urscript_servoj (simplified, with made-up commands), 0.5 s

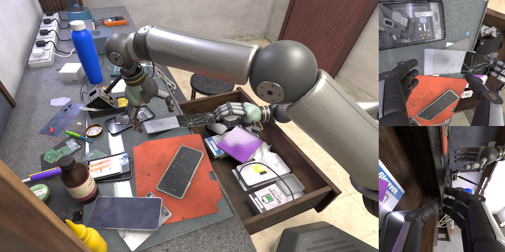R joints 74 -14 -91 67 -3 -2 75, 516 456 -3, 18 98 -12, 2 12 99, 0, tips 0 -6 144, 23 13 144, 0 10 144, -23 6 146. L joints -34 139 -26 51 -25 85 -146, 484 688 68, 6 -24 -97, 23 -94 24, 96, tips 0 57 145, 23 -56 147, 0 -56 147, -23 -57 146. Torso joints 404. Camera -27 682 514, 70 -15 -70, -19 -98 2
right: servoj([1.2936, -0.2416, -1.5845, 1.1640, -0.0522, -0.0428, 1.3039])
right: rq_move(255)
right: set_thumb([0.000, -0.006, 0.144])
right: set_index([0.023, 0.013, 0.144])
right: set_middle([0.000, 0.010, 0.144])
right: set_ring([-0.023, 0.006, 0.146])
left: servoj([-0.5988, 2.4221, -0.4454, 0.8971, -0.4329, 1.4831, -2.5419])
left: rq_move(61)
left: set_thumb([0.000, 0.057, 0.145])
left: set_index([0.023, -0.056, 0.147])
left: set_middle([0.000, -0.056, 0.147])
left: set_ring([-0.023, -0.057, 0.146])
set_torso([0.404])

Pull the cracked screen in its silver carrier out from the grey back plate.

right: servoj([1.2816, -0.3416, -1.5813, 1.0769, -0.0546, -0.0571, 1.2931])
right: rq_move(254)
right: set_thumb([0.000, 0.011, 0.135])
right: set_index([0.023, 0.003, 0.140])
right: set_middle([0.000, 0.007, 0.142])
right: set_ring([-0.023, -0.008, 0.139])
left: servoj([-0.5857, 2.4338, -0.4182, 0.9493, -0.5149, 1.4476, -2.6308])
left: rq_move(60)
left: set_ring([-0.023, -0.056, 0.146])
set_torso([0.405])
